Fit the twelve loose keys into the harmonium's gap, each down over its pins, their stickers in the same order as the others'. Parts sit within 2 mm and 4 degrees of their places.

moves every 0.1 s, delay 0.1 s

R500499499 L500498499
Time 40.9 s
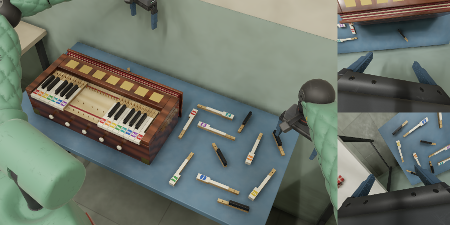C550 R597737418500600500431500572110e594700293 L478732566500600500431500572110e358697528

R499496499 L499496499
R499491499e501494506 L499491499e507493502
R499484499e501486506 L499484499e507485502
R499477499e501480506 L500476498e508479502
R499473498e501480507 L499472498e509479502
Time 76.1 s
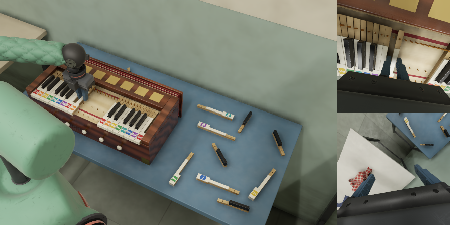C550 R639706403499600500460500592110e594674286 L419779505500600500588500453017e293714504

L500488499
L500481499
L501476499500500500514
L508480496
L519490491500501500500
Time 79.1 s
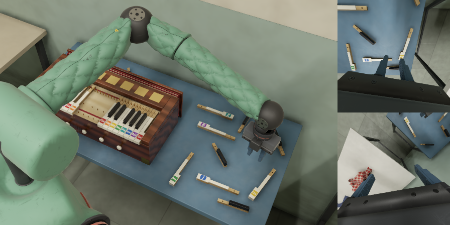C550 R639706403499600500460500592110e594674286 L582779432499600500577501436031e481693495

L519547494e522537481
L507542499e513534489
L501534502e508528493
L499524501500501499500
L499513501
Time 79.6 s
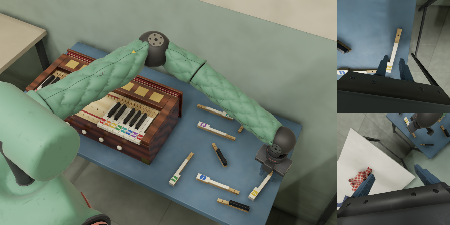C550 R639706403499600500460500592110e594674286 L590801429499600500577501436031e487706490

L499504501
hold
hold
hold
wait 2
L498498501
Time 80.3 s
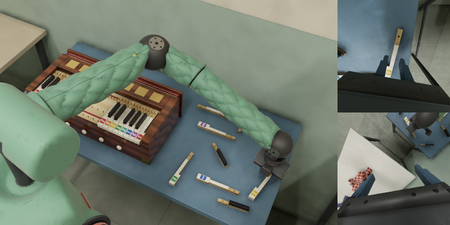C550 R639706403499600500460500592110e594674286 L590804429500600500576500435031e487707490

hold
hold
hold
L499505500
L499512501500499500500
L499513501
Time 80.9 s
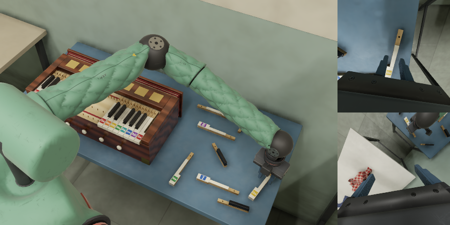C550 R639706403499600500460500592110e594674286 L590806429500600500576500435031e487709490

L499509500
L498505499
L498503500500500500470
hold
L499499500
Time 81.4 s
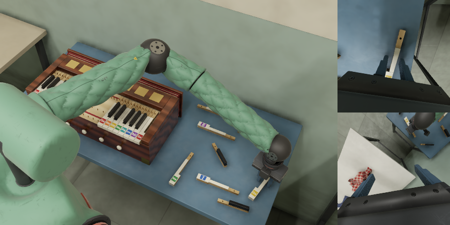C550 R639706403499600500460500592110e594674286 L590810429499600500577500436013e487712490

hold
hold
L499494500e504501496
L499487500e503497496
L498473500e500490499
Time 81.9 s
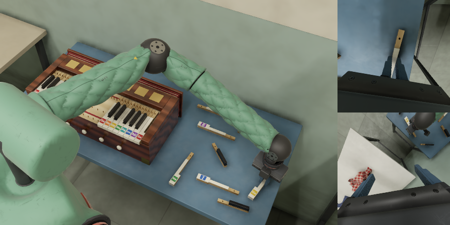C550 R639706403499600500460500592110e594674286 L590808429500600500577500436012e487709490

L494462501e496485503
L485453506e491479509
L474451512500499500500e481476518
L459448518e468471528
L445450524500498500500e458471534
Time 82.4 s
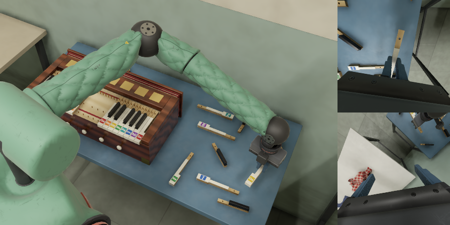C550 R639706403499600500460500592110e594674286 L580785434501600500577500437012e476694500

L438454527500498501500e451474536
L436461527499498501500e448478534
L436476527499497501500e447487532
L434487529500497501500e445494531
L434496528500498501500e446499528
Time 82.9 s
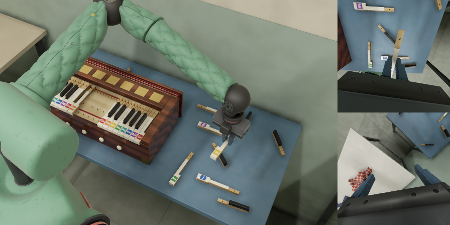C550 R639706403499600500460500592110e594674286 L547768448501600500580499440012e446681519

L433499529500498501500e442502527
L433499529500497501500e440503524
L434499528500497501500e438504521
L435499527500498501500e436505518
L435500528500498501500e433508515
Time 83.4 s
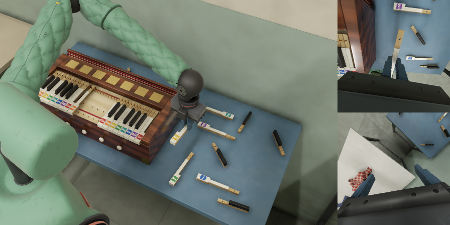C550 R639706403499600500460500592110e594674286 L512768463501600500583499444012e410680532

L436500528500498501500e432509511
L434500529500497501500e427509507
L434499528500497501500e424512503
L434499528e420515499
L436500528500498501500e421517494
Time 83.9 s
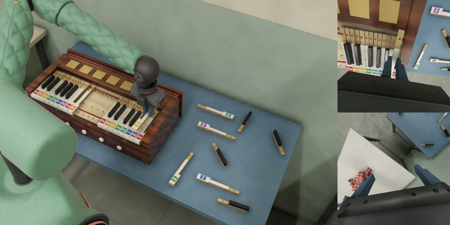C550 R639706403499600500460500592110e594674286 L478768478500600500585500447012e368685534

L435500528500497501500e418520488
L436500527e420524482
L437500527500498500500e423527475
L439499527500497501500e426528471
L439499526500497501500e430532466
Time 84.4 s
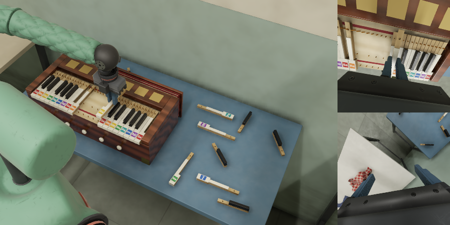C550 R639706403499600500460500592110e594675286 L444768493501600500587499451012e322699523

L446500523
L458500518
L474500512501499501500
L488500505
L496504501
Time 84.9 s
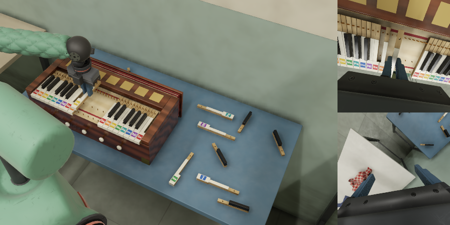C550 R639706403500600500460500592110e594674286 L425769501500600500588500453012e300710509

L499508500500500500500
L500509500
L499508499
L499504499
hold
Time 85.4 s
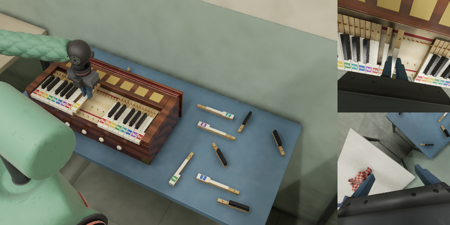C550 R639706403499600500460500592110e594674286 L425773501500600500588500453012e299711509

hold
hold
hold
L500499498
L501499498
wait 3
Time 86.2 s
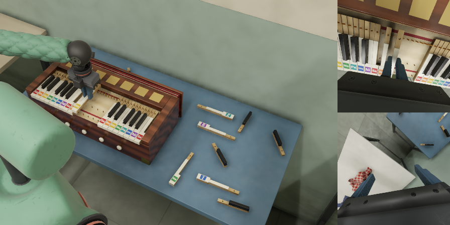C550 R639706403499600500460500592110e594674286 L426773501500600500588500453012e300711509

hold
L499499499
L499501498
L499503498500499500500
L499504499
L499504499
L499504499
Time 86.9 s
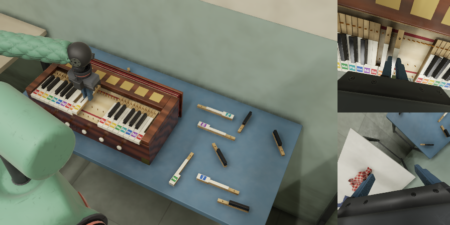C550 R639706403499600500460500592110e594674286 L425775501500600500589500454012e300711509

L499503499
L499503499
L499504499
L499504499
L500504499
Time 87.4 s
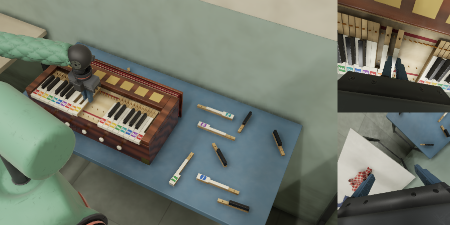C550 R639706403499600500460500592110e594674286 L425778501500600500589500454012e300712509

L500503499
hold
L499499499
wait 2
L499499499500500500510
L499499499500500500505
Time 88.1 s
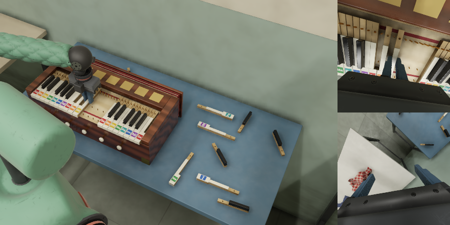C550 R639706403499600500460500592110e594674286 L425779501500600500589500454012e300712509

hold
hold
hold
hold
L500496499
L500491499
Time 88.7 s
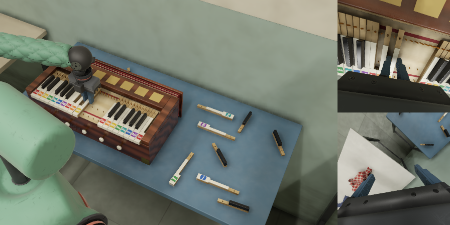C550 R639706403499600500460500592110e594674286 L425779501500600500589500454017e300712509

L500485499
L500478499
L503477497500501500514
L510486492
L523495485e533483523
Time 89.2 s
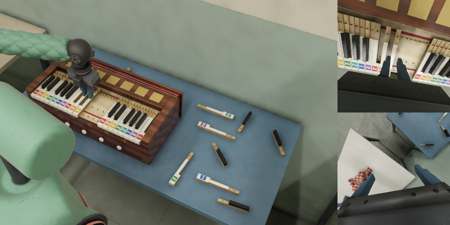C550 R639706403500600500460500592110e594674286 L427770500500600500588500453031e302710511

L537499477500501500500e551472533
L548498471
L553498466501502500500
L555499463500502500500e584470535
L556498463500502499500e589471528
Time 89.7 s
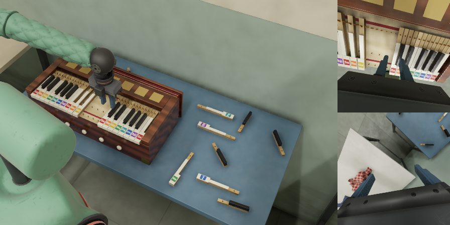C550 R639706403499600500460500592110e594674287 L452770485499600500587501451031e336694528

L557498463500502499500e592475522
L557499463e591482516
L559499462499502499500e593484509
L560499462499502499500e592487503
L558499464500502499500e588492496
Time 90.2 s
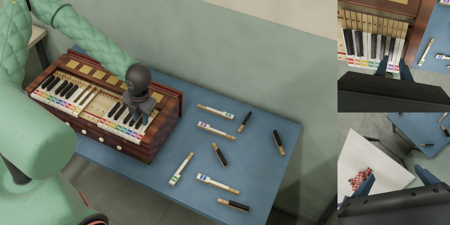C550 R639706403499600500460500592110e594674286 L484770465499600500585501448031e385682535

L557501464e583496492
L555505465499502499500e579502488
L550513468e571509487
L539524475500501499500e557516489
L525535485e541524493
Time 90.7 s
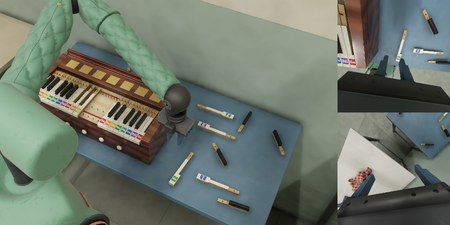C550 R639706403499600500460500592110e594674286 L512777447499600500584501446031e424683529

L512542493e527530497
L503544498e518532499
L499543500e513530500
L499535500e511525499
L499526500
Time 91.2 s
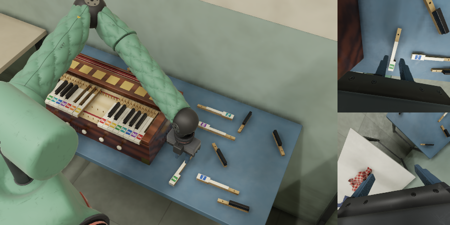C550 R639706403499600500460500592110e594674286 L515799445499600500584501445031e433696528

L499515500
L498507500
hold
hold
L499498500
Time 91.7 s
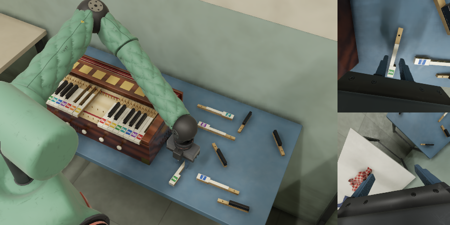C550 R639706403499600500460500592110e594674286 L515804445500600500584500445031e434699528

hold
hold
L499499500
L498499501
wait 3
L498505499
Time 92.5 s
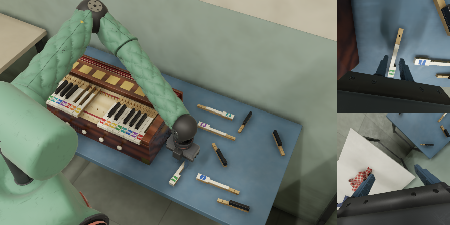C550 R639706403499600500460500592110e594674286 L515804445500600500584500445031e434699528

L498511499
L498511499
L499508500
L499505500
L499503500500500500470
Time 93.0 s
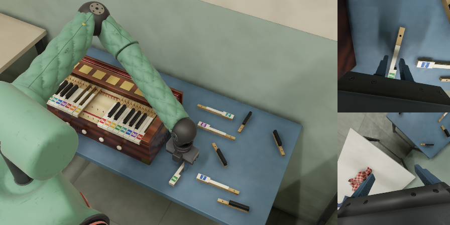C550 R639706403499600500460500592110e594674286 L515809445500600500584500445031e435703528

hold
hold
hold
L499498500
L499494500
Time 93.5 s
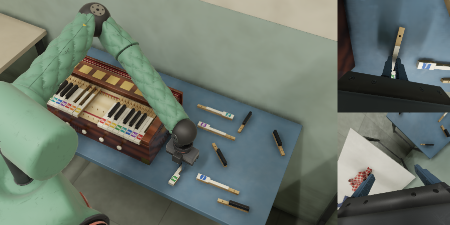C550 R639706403499600500460500592110e594674286 L515809445500600500584500445011e435703528

L498488500
L498475500e496487501
L499462500e495479500
L499453500e494475499
L496452501e490474500
